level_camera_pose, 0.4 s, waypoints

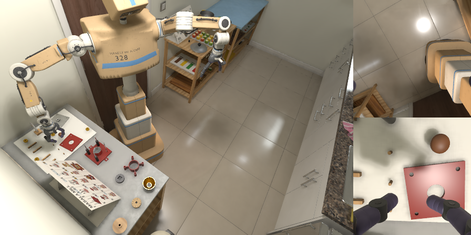R -664 1202 677, 0 100 0, 57 0 82, 32, tips 0 -25 146, 0 24 147. L 305 802 992, 0 100 0, -86 0 -50, 126, tips 0 75 146, 0 -74 147. Base. Camera 1305, 8 79 60, 99 -10 0
R334800419500600500557500582032t500500500i500500500 L576700498500600500414500450126t500500500i500500500 B500500500

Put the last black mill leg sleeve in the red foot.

R308801426500600500557500582032t500499500i500501500
